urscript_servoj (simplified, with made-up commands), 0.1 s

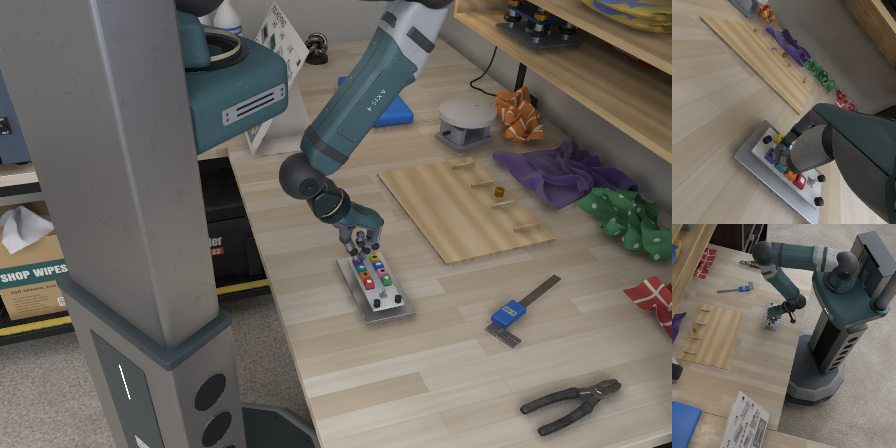R joints 32 88 131 -77 0, 286 -122 50, 0 0 -100, 85 -52 0, 0, tips 15 42 123, 17 53 124, 7 45 63. Torso joints 860. Base. Camera -430 -616 761, 64 49 -59, 62 -79 2
servoj([0.5519, 1.5426, 2.2901, -1.3360, -0.0014])
rq_move(255)
set_thumb([0.015, 0.042, 0.123])
set_index([0.017, 0.053, 0.124])
set_middle([0.007, 0.045, 0.063])
set_torso([0.860])
set_base([0.000, 0.000, 0.0000])

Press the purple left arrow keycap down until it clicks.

servoj([0.5457, 1.4982, 2.3157, -1.3184, -0.0030])
rq_move(213)
set_thumb([0.015, 0.020, 0.125])
set_index([0.015, 0.073, 0.126])
set_middle([0.007, 0.044, 0.072])
set_base([0.000, 0.000, 0.0001])
